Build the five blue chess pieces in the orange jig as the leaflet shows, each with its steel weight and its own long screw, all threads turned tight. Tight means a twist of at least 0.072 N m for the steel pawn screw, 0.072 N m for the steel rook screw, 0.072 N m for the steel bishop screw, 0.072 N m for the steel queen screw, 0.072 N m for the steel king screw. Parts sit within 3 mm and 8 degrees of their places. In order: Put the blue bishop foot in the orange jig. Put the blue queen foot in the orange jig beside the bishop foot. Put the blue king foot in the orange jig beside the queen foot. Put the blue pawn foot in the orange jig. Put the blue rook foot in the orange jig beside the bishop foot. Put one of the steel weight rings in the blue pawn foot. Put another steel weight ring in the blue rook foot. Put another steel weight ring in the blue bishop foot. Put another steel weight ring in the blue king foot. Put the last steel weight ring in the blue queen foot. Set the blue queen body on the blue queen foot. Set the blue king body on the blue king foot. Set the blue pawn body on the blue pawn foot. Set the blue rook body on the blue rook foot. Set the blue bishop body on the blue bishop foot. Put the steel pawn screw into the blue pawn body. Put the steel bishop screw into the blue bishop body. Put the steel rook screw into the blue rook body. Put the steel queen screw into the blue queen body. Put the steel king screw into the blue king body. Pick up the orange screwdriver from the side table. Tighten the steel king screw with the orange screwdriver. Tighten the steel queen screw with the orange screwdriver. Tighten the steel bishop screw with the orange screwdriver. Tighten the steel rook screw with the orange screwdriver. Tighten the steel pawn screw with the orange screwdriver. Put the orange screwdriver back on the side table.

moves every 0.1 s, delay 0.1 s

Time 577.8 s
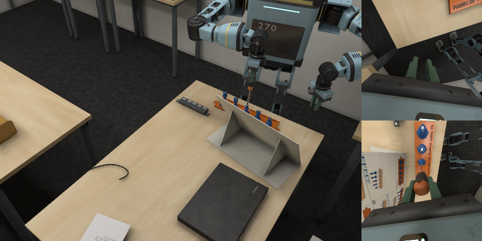C543 R586726568500600500548500588032e520678605 L669758552500600500459500591021e741677559

R499503500502559499500e501506500
R499503500502559499500
R499503501501559499500
R500503501501559499500
R499503501501559499500e500507502
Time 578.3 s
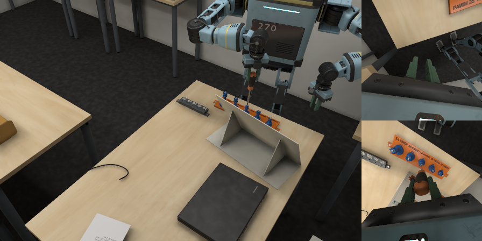C543 R585726568500600499600500496032e520681605 L669758552500600500459500591021e741678559

R499503501501559499500
R499503501501559499500
R500503501501559499500e501508502
R500502501501555499500
R500499501501532499500
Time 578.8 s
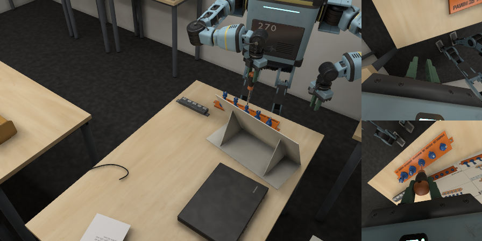C543 R585726568500600500542500409032e521685606 L669758552500600500459500591021e741678559

R500495501500504500500e498490499
R500495500500476500500e496480497
R501497499500454500500e497484498
R501500499500445500500
R501499499499444500500
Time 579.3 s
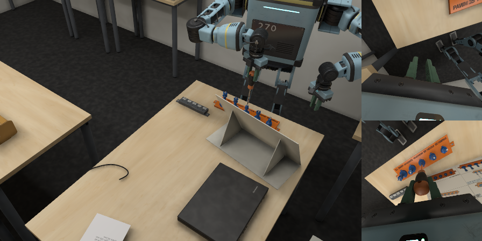C543 R585725568500600500567500426032e520680605 L669758552500600500459500591021e741678559

R501500500499444500500
R500500500499444500500
R500500500499444501500e500493499
R501500500500444501500
R502500501500443500500
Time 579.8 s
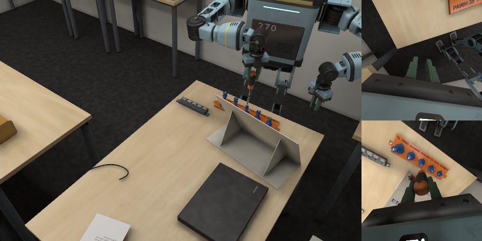C543 R585725568500600500597500524032e520678605 L669758552500600500459500591021e741677559

R501500501499443500500
R500500500499444500500
R500500501499444501500e500494499
R500500501499443501500
R500500501500443500500
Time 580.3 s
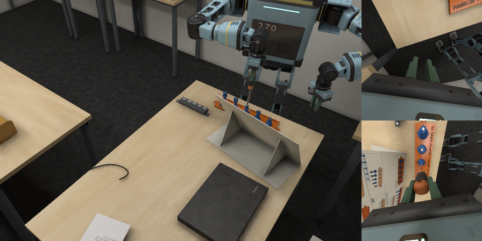C543 R586725568500600500524500597031e520676605 L669758552500600500459500591021e741677559

R500500501500444500500
R500500501499444500500
R500500501499443500500e499494500
R499500501500443500500
R499500501500444500500
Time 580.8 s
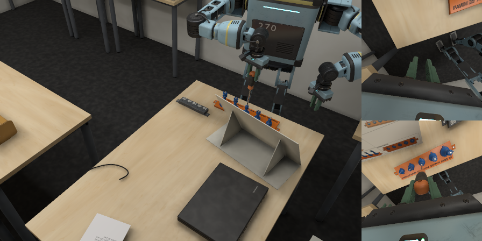C543 R586725569500600500426500567031e519674605 L669758552500600500459500591021e741677559

R499500500500444500500
R499500500499444500500
R500500500499446500500
R500501500500464500500
R500501500500484500500
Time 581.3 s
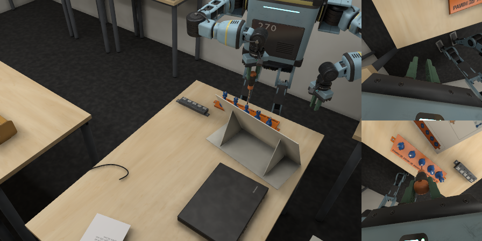C543 R585725569500600500404500472031e519673605 L669758552500600500459500591021e741677559

R500504500
R500507501e500500500
R500506501501500500500
hold
hold
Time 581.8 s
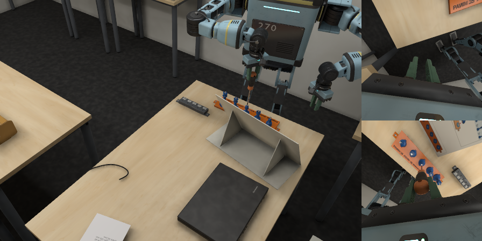C543 R585725569500600499407500464031e519672605 L669758552500600500459500591021e741677559

hold
R500495501
R500486501
R500486500
hold
hold
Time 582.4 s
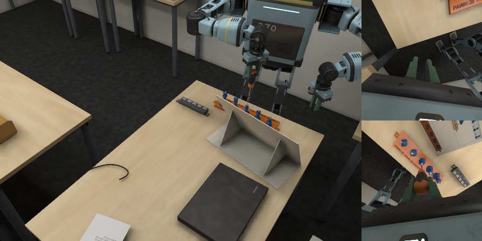C543 R585721569500600500407501464031e519670605 L669758552500600500459500591021e741677559

hold
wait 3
R500505498
R501510497499500501500
R501510498
R500507500
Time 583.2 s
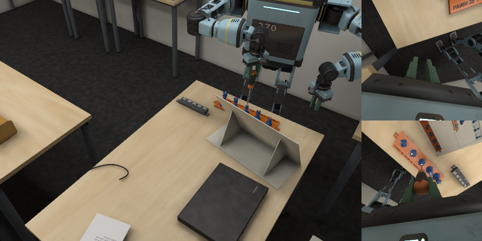C543 R585723568500600500407500464031e519671605 L669758552500600500459500591021e741678559

R500506500
R500506500
R500506500
hold
hold
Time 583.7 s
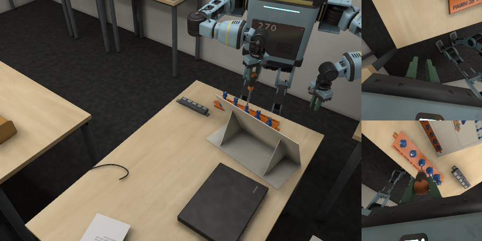C543 R586725568499600500407499464031e519672604 L669758552500600500459500591021e741677559

R499506500
R499505500
R499500500
R499496500
R501495501
hold
R502501501
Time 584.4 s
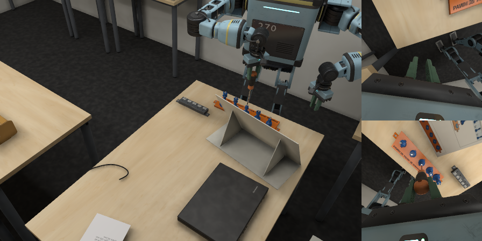C543 R586724568499600500407499464031e519672605 L669758552500600500459500591021e741678559

R501504500
R501507500
R500507500
R500506501501499499500
hold
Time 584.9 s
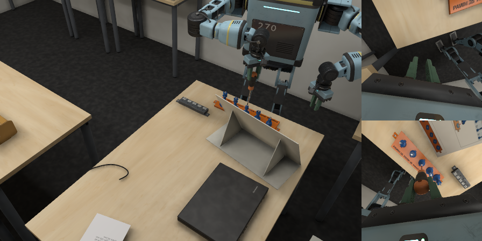C543 R586725568499600499407499464031e520672604 L669758552500600500459500591021e741677559

hold
R501500501
R500495501
R498495500
R495497498
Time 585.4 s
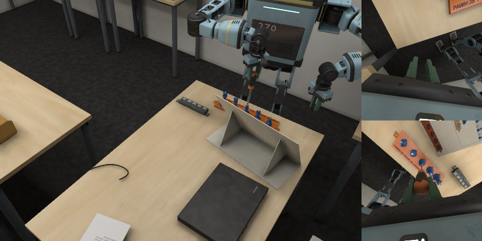C543 R586724569500600500407500464031e519672604 L669758552500600500459500591021e741678559

R496502499
R499505500
R501507500
R501508500
R500509500
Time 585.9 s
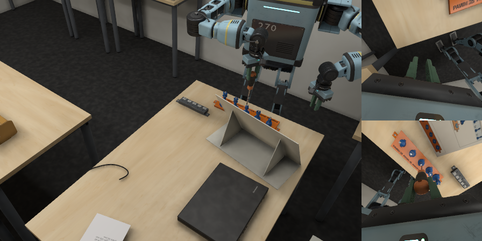C543 R585724568500600500407500464031e519672605 L669758552500600500459500591021e741677559

hold
hold
R500503500
R500498501
R501498501
R502498501
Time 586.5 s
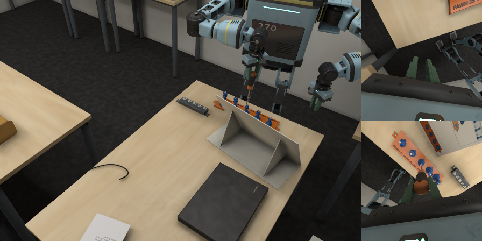C543 R585724568500600500407500464031e519672605 L669758552500600500459500591021e741678559

R502501501
R501504501
R500507500
R500508500
hold
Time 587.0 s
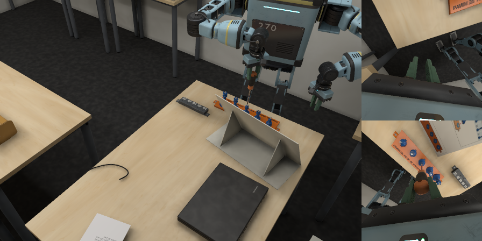C543 R586725569500600500407500464031e519673605 L669758552500600500459500591021e741677559

R499508500
hold
hold
R499502500
R499498500
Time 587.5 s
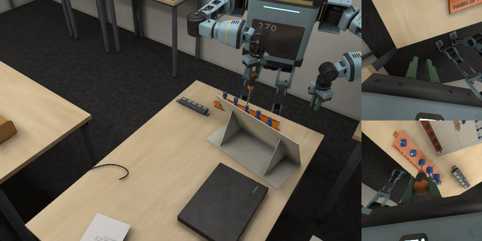C543 R586725569500600500407500464031e519673605 L669758552500600500459500591021e741678559

R500497501
R501498502
R501501502
R501505501e500499500
R500507500
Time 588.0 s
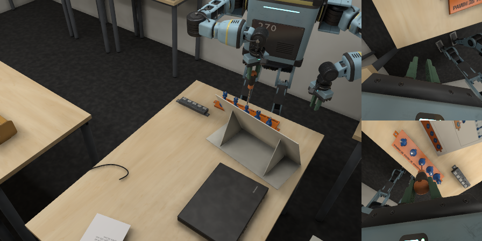C543 R586724569500600500407500464031e519673605 L669758552500600500459500591021e741677559

R500508500
R500509500
hold
hold
R499503500
R499498500
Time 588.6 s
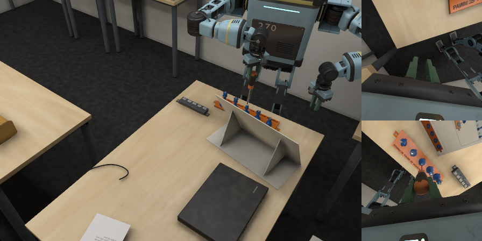C543 R586725569500600500407499464031e519672605 L669758552500600500459500591021e741678559

R499497499
R499498498
R499502499
R500505499
R500507499
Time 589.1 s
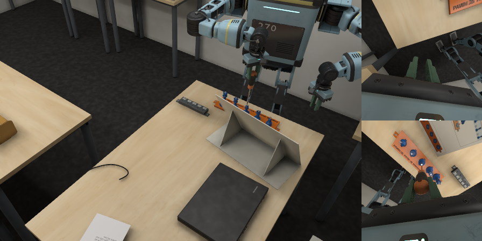C543 R585724569500600500407500464031e519672605 L669758552500600500459500591021e741677559

R500508500
hold
hold
R499508500
hold
R499507500
